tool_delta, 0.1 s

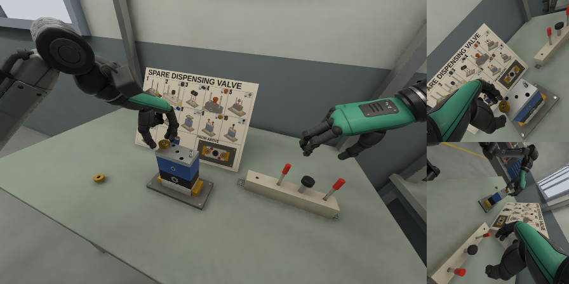R 272 195 252, 4 96 27, -98 -2 19, 64, tips 15 7 124, 23 86 125, 7 86 125, -10 40 66, -22 39 59. L -115 218 295, 0 100 0, -58 0 -81, 32, tips 13 -24 124, 24 -71 125, 6 -71 125, -10 -40 66, -21 -39 60. Base. Head -16 22. Camera 376, 4 59 81, 100 -7 0

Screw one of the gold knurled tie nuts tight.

R501498499500500500499t500499500i500500500m500501500r500500500l500500500 L510500499500500486502t501501500i500501500m500500500r500500500l500500500 B500500500 E500500
